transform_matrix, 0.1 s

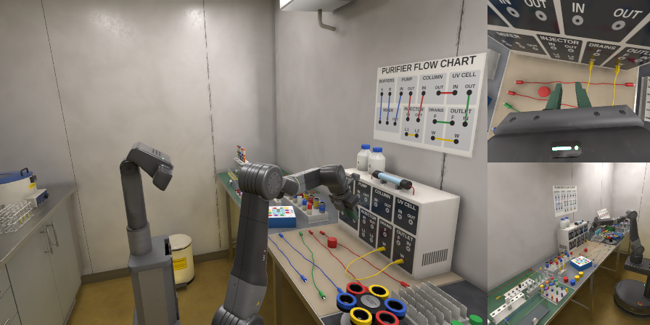R 613 237 183, 50 12 -86, 23 -97 0, 26. Base. Camera -92 -683 683, 26 94 -23, 96 -28 -4
matrix: 0.836 0.234 0.496 0.613 0.202 -0.972 0.117 0.237 0.510 0.002 -0.860 0.183; gripper: 0.026
base: 0.000 0.000 0.000

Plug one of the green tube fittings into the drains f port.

matrix: 0.776 0.432 0.460 0.593 0.373 -0.902 0.217 0.280 0.509 0.003 -0.861 0.219
